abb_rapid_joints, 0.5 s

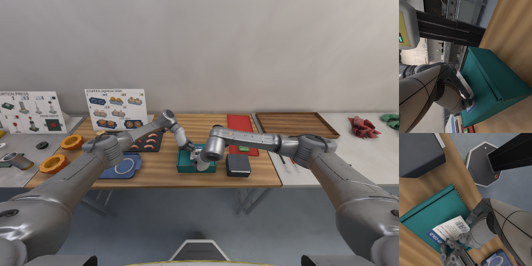R joints 55 36 -70 104 -128 64 61, 548 13 1014, 76 42 -50, -56 1 -83, 6, tips 16 36 134, 17 68 134, 7 48 74, -11 45 68. L joints 56 28 -65 46 -58 85 9, 619 35 997, 14 -67 -73, 99 17 3, 0, tips 17 -41 134, 18 -58 134, 7 -46 78, -11 -44 71. Torso joints 924. Base. Head 0 46. Camera 137 0 1624, 69 0 -72, 0 -100 0
T_ROB_R: MoveAbsJ [55.3,35.7,-69.9,104.1,-128.3,64.0,61.0], vmax, fine, tool0;
T_ROB_R: g_MoveTo 6.1;
T_ROB_R: Set_thumb [16.2,36.0,133.9];
T_ROB_R: Set_index [16.8,68.2,134.4];
T_ROB_R: Set_middle [7.0,48.3,74.3];
T_ROB_R: Set_ring [-10.6,44.6,67.7];
T_ROB_L: MoveAbsJ [55.9,27.6,-65.2,45.7,-58.4,85.5,9.0], vmax, fine, tool0;
T_ROB_L: g_MoveTo 0.0;
T_ROB_L: Set_thumb [17.0,-40.8,133.7];
T_ROB_L: Set_index [17.8,-58.2,134.4];
T_ROB_L: Set_middle [7.2,-45.8,78.3];
T_ROB_L: Set_ring [-10.6,-43.6,71.3];
Set_torso [924.0];
Set_base [0.0,0.0,0.0];
Set_head [-0.1,45.8];

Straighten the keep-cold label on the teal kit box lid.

T_ROB_R: MoveAbsJ [55.3,35.8,-69.9,104.3,-128.0,64.1,61.0], vmax, fine, tool0;
T_ROB_R: g_MoveTo 4.9;
T_ROB_R: Set_thumb [16.5,36.4,133.9];
T_ROB_R: Set_index [16.4,66.8,135.7];
T_ROB_R: Set_middle [6.2,47.0,79.6];
T_ROB_R: Set_ring [-10.6,43.1,71.7];
T_ROB_L: MoveAbsJ [55.9,26.8,-65.6,43.8,-58.5,85.9,8.5], vmax, fine, tool0;
T_ROB_L: g_MoveTo 4.6;
T_ROB_L: Set_thumb [15.9,-35.6,135.8];
T_ROB_L: Set_index [16.7,-66.4,136.5];
T_ROB_L: Set_middle [7.1,-46.5,79.3];
T_ROB_L: Set_ring [-10.6,-43.8,71.6];
Set_base [-0.1,0.1,0.0];
Set_head [-0.2,45.7];
